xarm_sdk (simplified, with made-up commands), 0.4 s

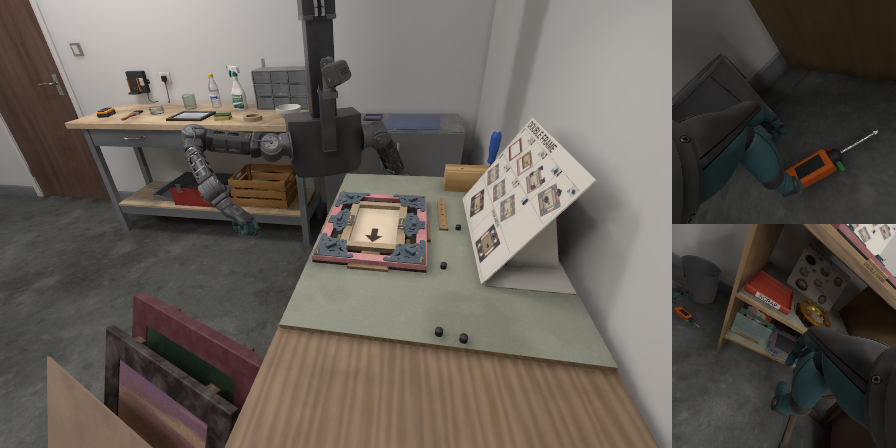R 380 -400 662, 0 0 -100, 58 82 0, 16, tips 17 25 107, 17 69 108, 7 43 74, -10 40 66. L 124 274 141, 0 0 -100, -70 -71 0, 75, tips 15 -2 124, 24 -92 126, 6 -92 125, -10 -40 66. Base. Camera 1583 -297 1392, -84 18 -52, 23 97 -5
right.set_servo_cartesian([379.7, -400.1, 662.0, 179.8, 0.0, 144.6])
right.set_gripper_position(140)
right.move_thumb(17.0, 25.3, 106.7)
right.move_index(17.2, 68.8, 107.6)
right.move_middle(6.6, 43.4, 73.8)
right.move_ring(-9.8, 39.9, 66.0)
left.set_servo_cartesian([124.0, 274.0, 141.4, 180.0, 0.1, -44.5])
left.set_gripper_position(661)
left.move_thumb(14.6, -2.0, 124.1)
left.move_index(23.8, -91.5, 125.7)
left.move_middle(6.3, -91.7, 125.3)
left.move_ring(-9.9, -40.4, 65.6)
base.move(0.0, 0.0, 0.0)

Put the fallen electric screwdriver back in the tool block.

right.set_servo_cartesian([379.9, -400.4, 660.7, 179.8, 0.0, 144.6])
right.set_gripper_position(141)
right.move_thumb(17.1, 25.4, 106.7)
right.move_index(17.5, 69.2, 107.5)
right.move_middle(6.6, 43.4, 73.9)
right.move_ring(-9.8, 39.9, 66.1)
left.set_servo_cartesian([124.2, 273.8, 132.0, 179.9, 0.0, -44.5])
left.set_gripper_position(623)
left.move_thumb(14.6, -7.0, 125.1)
left.move_index(23.7, -91.3, 125.6)
left.move_middle(6.3, -90.7, 125.3)
left.move_ring(-9.9, -40.5, 65.6)
base.move(0.1, -0.1, 0.0)
